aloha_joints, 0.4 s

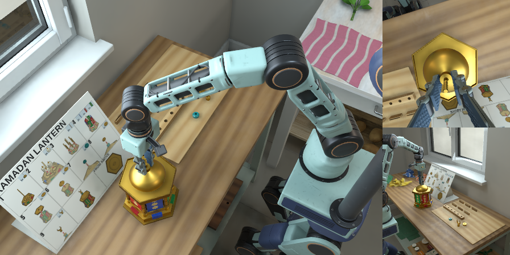R joints -37 31 -4 87 3 63 32, 480 299 223, 0 0 -100, 1 100 0, 23. Torso joints 343. Base. Camera 70 757 1242, 29 -51 -81, -87 -50 1
[-0.640, 0.532, -0.078, 1.510, 0.047, 1.099, 0.565, 0.17, 0.343, 0.000, 0.000, 0.000]

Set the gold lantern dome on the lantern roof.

[-0.641, 0.533, -0.078, 1.512, 0.047, 1.096, 0.565, 0.27, 0.343, 0.000, 0.000, 0.000]
